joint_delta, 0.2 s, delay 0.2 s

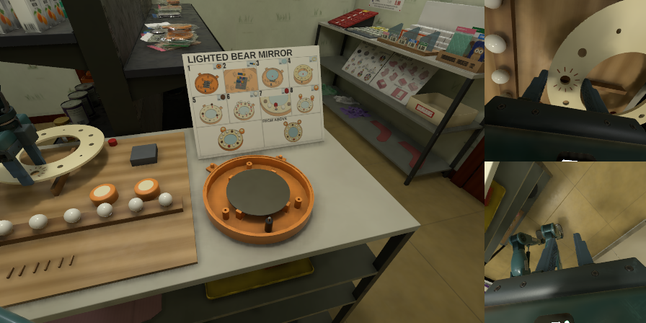R joints 126 80 -110 130 -75 98 54, 316 -315 157, 0 0 -100, -6 -100 0, 30. L joints 89 89 -88 77 -91 91 -71, 364 621 80, -1 1 -100, 86 51 0, 60. Torso joints 308. Base. Head 17 39. Camera 111 26 447, 74 23 -63, 30 -96 0

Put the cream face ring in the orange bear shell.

R500501500500500500500500 L482497524697509505695490 B500500500 E500500
